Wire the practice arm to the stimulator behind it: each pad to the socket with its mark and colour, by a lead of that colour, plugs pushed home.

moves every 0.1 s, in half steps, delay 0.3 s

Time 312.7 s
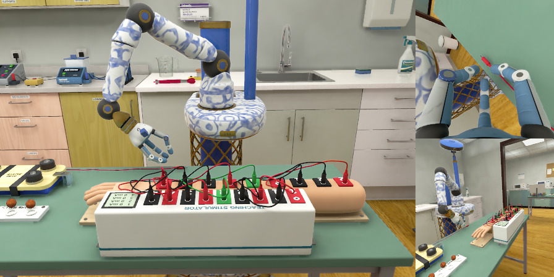C520 R462613509574568500432574500024t500481646i518510647m482510647e441498535

hold
hold
R511502500
R520506500
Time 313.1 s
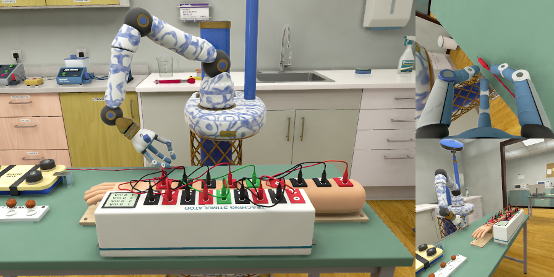C520 R462615509573568500432573500024t500481646i518510647m482510647e441500534

R524508500
R522508499
R513510499
R504512500
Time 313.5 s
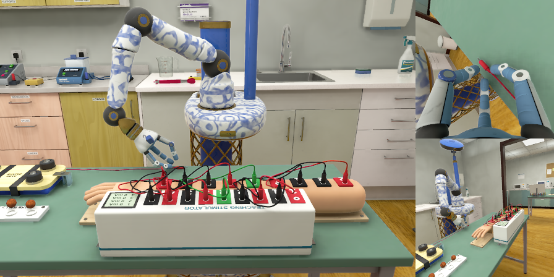C520 R466616509573568500432573500024t500481646i518510647m482510647e441499534

R500512500
R500512500
R500510500
R500508500
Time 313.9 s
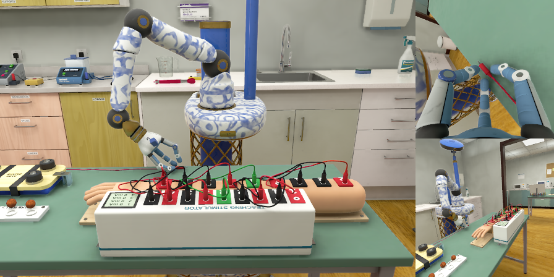C520 R468618509573568500432573500024t500481646i518510647m482510647e441501533

Rm500503500
Ri500504501m500505500
Ri500505501m500506501
Ri500506501
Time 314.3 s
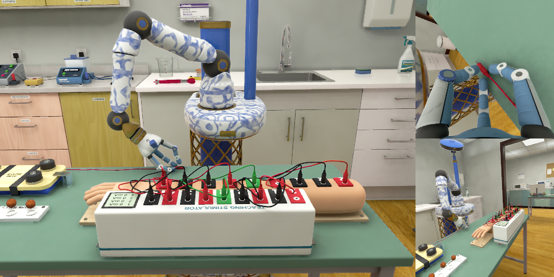C520 R467620509573568500432573500022t500480646i517507646m482506645e440502533

Rt500504500i493499500m507499500
Ri487496494m512497495
Ri489496495m510497496
Ri493498496m507498497
R500500500i496499498
Ri494499498m506499498
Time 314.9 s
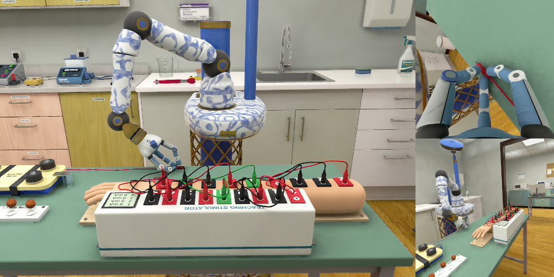C520 R467620509573568500432573500008t500484646i508504642m490504643e440502533

Rm507499498
Ri493499497m507499497
Ri493499497m508499497
Ri492499497
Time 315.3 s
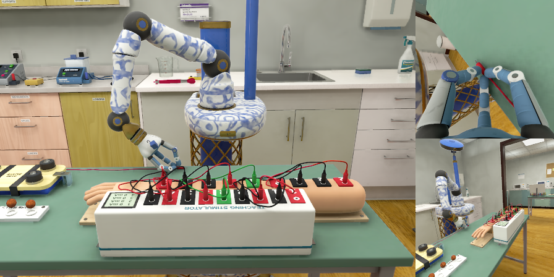C520 R467620509573568500432573500007t500484646i508503643m491504643e440503533

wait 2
R500484500
R500468500
R505448493501496503500
R513434486501488507500
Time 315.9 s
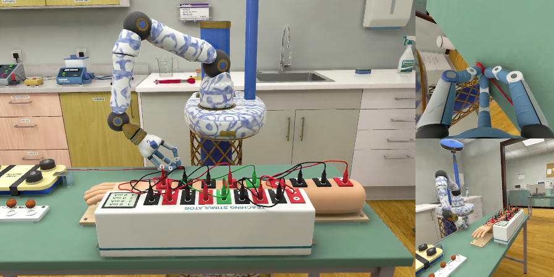C520 R467620509573568500432573500006t500484646i507503643m492504644e440501533

R529432469499474517500
R542436453496462524500
R551444448495456526500
R553454449493456525500
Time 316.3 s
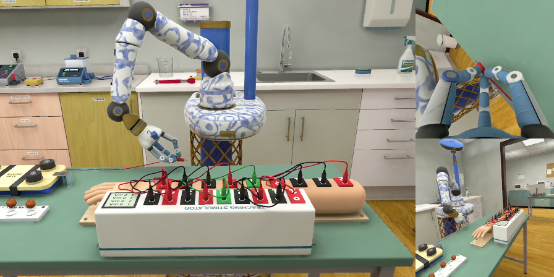C520 R469608507570571505429570496006t500484646i507503643m492504644e450489531

R551460448489458526500
R551462448487458525500
R552462450485458524500
R553466449483458523500
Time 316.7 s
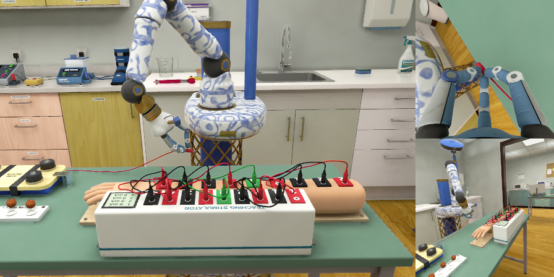C520 R479597496550584520422554468006t500484646i507503643m492504644e469477526

R554468451482458523500
R554468451480458522500
R555470452476460520500
R555472452472460519500
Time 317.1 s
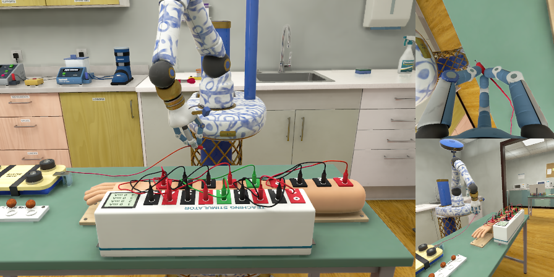C520 R490590485526594522429534439006t500484646i507503643m492504644e484471525

R555472454471460518500
R555474452471460516500
R555476452470460513500
R555476452467462512500
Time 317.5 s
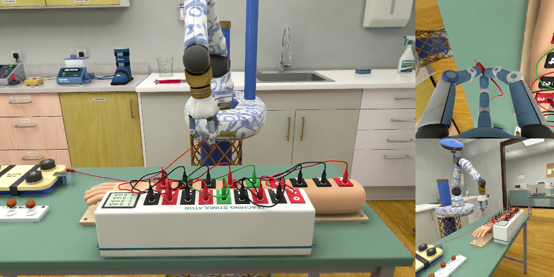C520 R501584474506599509448511415006t500484646i507503643m492504644e496466529

R557478455466464509500
R559478454465464507500
R560480452461464505500
R561482454460466502500
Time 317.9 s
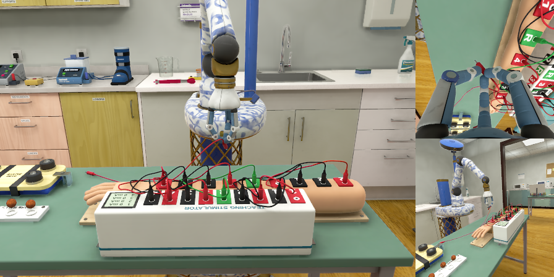C520 R514578462496598483478483404006t500484646i507503643m492504644e503463532

R563486455459468500500
R561492454460470498500
R552496466467478497500
R538500477476484496500
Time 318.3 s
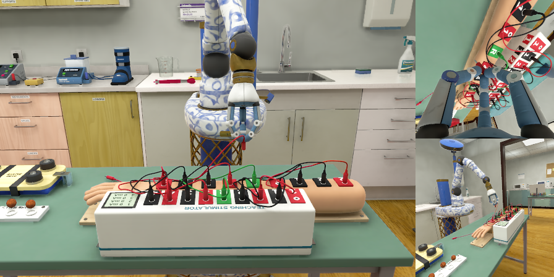C520 R526574452501591459501459409006t500484646i507503643m492504644e510462535

R531500479478488495500e590514508
R530498476477488497500
R535508474476488496500
R537526470474488495500
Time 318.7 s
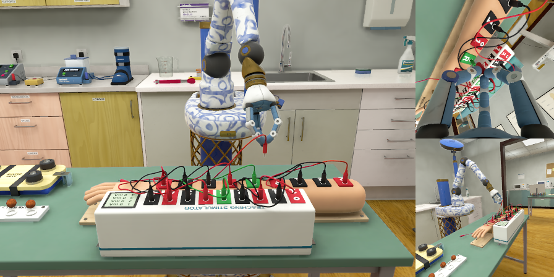C520 R537574444511579440513439422006t500484646i507503643m492504644e525464536

R527540477479490498500
R510546491489496500500
R500538500
R497526501
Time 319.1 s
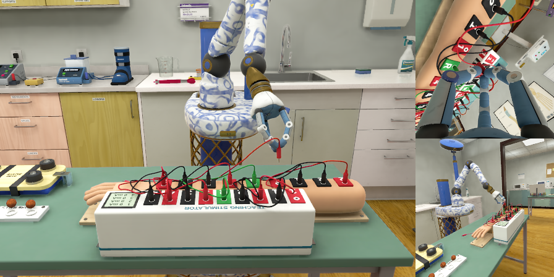C520 R545577438520568429518427434006t500484646i507503643m492504644e543473532

R497516501
hold
hold
hold
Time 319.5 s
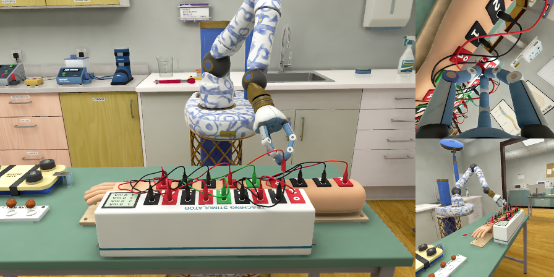C520 R546584438520566428518425437006t500484646i507503643m492504644e548478529

hold
hold
Rt500496500i488494492m512495492
hold
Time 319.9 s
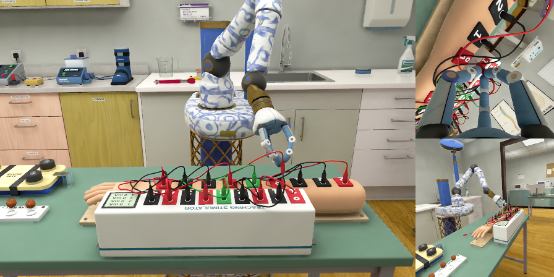C520 R546584438520566428518425437006t500484646i507503643m492504644e548478529

Ri489496493
Ri489499494m511499494
Rm510500495
hold
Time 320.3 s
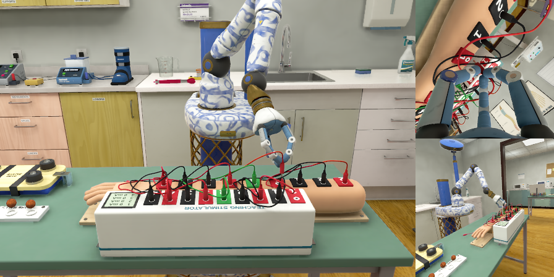C520 R546584438520566428518425437007t500481646i507500642m492500642e548478529

hold
hold
hold
R499502502
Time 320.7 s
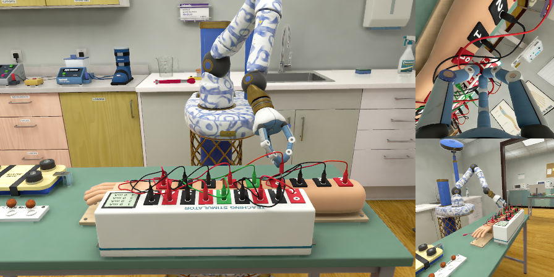C520 R546584438520566428518425437007t500481646i507500642m492501642e548478529

R498508504
R499512502
R500514500
R500510500
R500506500
R494504498
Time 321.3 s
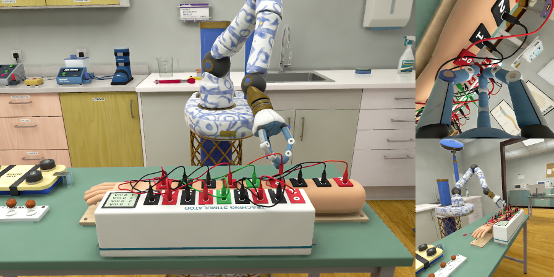C520 R545587438520566428518425437007t500481646i507500642m492501642e549479528

R488502493
R487500490
R487500490
R487500490
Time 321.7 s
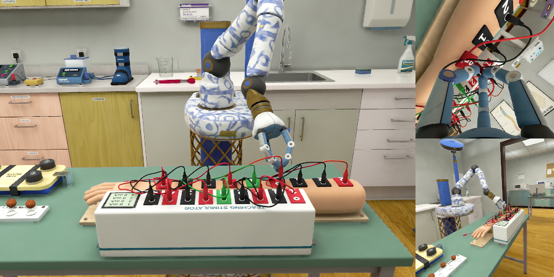C520 R545588438520566428518425437007t500481646i507500642m492501642e549480526

R487498490
R485498489
R486500492
R493500495
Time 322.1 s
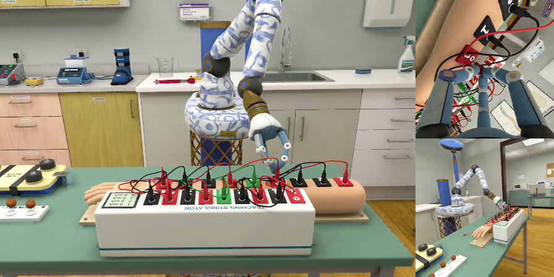C520 R542588436520566428518425437007t500481646i507500642m492501642e547481524

R502498501
R509494508e510498511
R514490513
R517488512
